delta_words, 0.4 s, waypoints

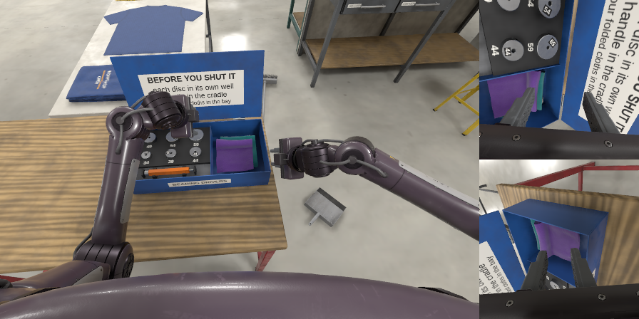R 111 575 392, -32 77 55, 7 60 -80, 30. L -147 508 484, 12 79 60, -7 -60 80, 64. Base. Head 0 56. Camera 749, 0 83 56, 100 0 0

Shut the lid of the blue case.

R right 27 down 7 near 42 tipaway 14 tipleft 1 L left 17 up 52 away 61 tipaway 5 ccw 3 tipleft 4 B500500500
